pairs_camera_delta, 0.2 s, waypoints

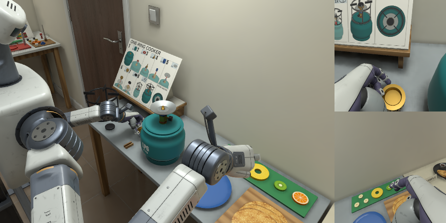R 168 119 691, -5 20 98, 100 -2 5, 96, tips 15 -12 123, 24 104 125, 6 106 126, -10 40 66, -21 39 60. L -126 93 1273, 49 80 35, -29 53 -80, 40, tips 15 -9 124, 15 -84 125, 6 -43 75, -10 -40 66, -21 -39 59. Base. Camera 820, 2 -83 -56

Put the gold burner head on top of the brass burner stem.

R: position x=+0 y=+0 z=+0 thumb thumb_x=+0 thumb_y=+0 thumb_z=+0 index index_x=+0 index_y=+2 index_z=-1 middle middle_x=+0 middle_y=+1 middle_z=+0 ring ring_x=+0 ring_y=+0 ring_z=+0 little little_x=+0 little_y=+0 little_z=+0 | L: rotation rx=+0.2 ry=+0.0 rz=+0.0 grip=-6 thumb thumb_x=+0 thumb_y=-4 thumb_z=+0 index index_x=+0 index_y=+5 index_z=+0 middle middle_x=+0 middle_y=+0 middle_z=+0 ring ring_x=+0 ring_y=-1 ring_z=+0 little little_x=+0 little_y=+0 little_z=+0 | base forward=+0 left=+0 turn_left=+0.0
